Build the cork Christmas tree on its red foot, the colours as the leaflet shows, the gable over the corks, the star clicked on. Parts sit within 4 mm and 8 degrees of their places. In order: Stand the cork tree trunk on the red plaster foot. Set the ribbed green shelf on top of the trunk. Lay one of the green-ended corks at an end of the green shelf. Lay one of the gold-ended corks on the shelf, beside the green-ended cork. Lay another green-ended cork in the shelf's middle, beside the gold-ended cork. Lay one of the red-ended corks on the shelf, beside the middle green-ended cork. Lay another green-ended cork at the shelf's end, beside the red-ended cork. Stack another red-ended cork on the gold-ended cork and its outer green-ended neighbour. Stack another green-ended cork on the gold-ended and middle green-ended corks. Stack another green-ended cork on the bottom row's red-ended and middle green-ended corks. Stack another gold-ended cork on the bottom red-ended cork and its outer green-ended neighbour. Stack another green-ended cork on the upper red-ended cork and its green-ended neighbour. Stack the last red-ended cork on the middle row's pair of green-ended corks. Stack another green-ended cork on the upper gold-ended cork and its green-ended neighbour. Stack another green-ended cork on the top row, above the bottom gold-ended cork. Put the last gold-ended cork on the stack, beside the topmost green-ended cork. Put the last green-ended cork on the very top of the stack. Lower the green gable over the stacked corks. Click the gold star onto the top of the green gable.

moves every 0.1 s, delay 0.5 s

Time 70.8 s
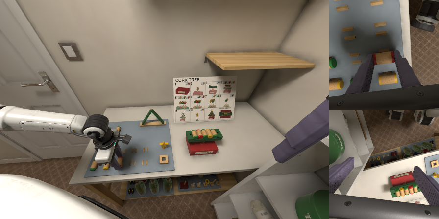C541 R571553269500600500406500535128e624505220 L450636310500600501508501400043e383542294 E520541

L552487513e548488528
L552489512
L553489513
L553488513
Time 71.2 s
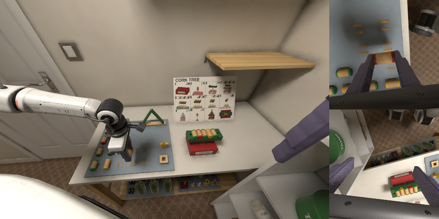C541 R571553269500600500406500535128e624505220 L466625314499600500508500400043e394538306 E520541

L552488513
L552489513
L553489513
L552489513
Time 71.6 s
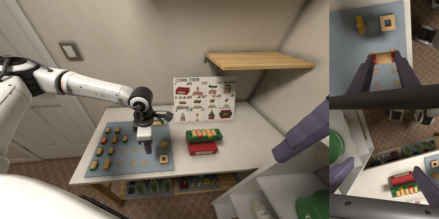C541 R571553269500600500406500535128e624505220 L488619319499600500508500400043e416534319 E520541

L552489513
L552489513
L553489513
L552491514
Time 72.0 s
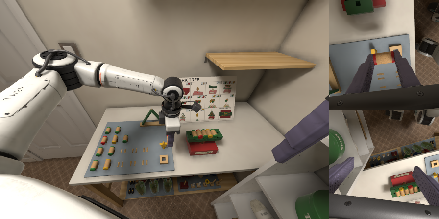C541 R571553269500600500406500535128e624505220 L512614325499600500508500400043e438532324 E520541

L549495513
L545499512
L534503510
L521508507
